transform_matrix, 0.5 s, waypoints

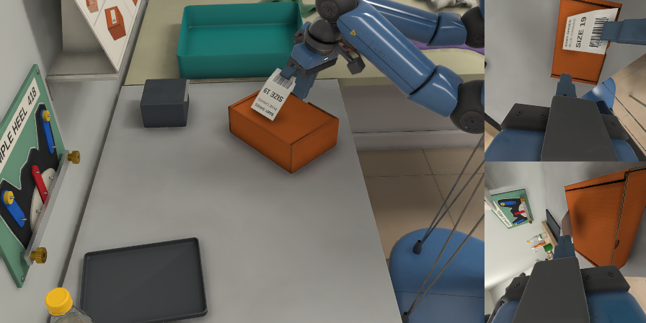R 577 -81 161, 58 64 -50, -33 -37 -87, 0. L 544 35 193, 25 -13 -96, -67 -73 -8, 0. Base. Camera 538 1001 826, 11 -75 -65, -99 -11 -3
right matrix: 0.741 -0.335 0.582 0.577 -0.671 -0.368 0.644 -0.081 -0.001 -0.868 -0.497 0.161; gripper: 0.000
left matrix: 0.695 -0.674 0.251 0.544 -0.667 -0.735 -0.125 0.035 0.269 -0.081 -0.960 0.193; gripper: 0.000
base: 0.000 0.000 0.000

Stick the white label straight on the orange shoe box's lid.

right matrix: 0.741 -0.334 0.582 0.571 -0.671 -0.367 0.644 -0.087 -0.001 -0.868 -0.497 0.118
left matrix: 0.695 -0.674 0.251 0.571 -0.667 -0.735 -0.125 -0.003 0.269 -0.080 -0.960 0.163
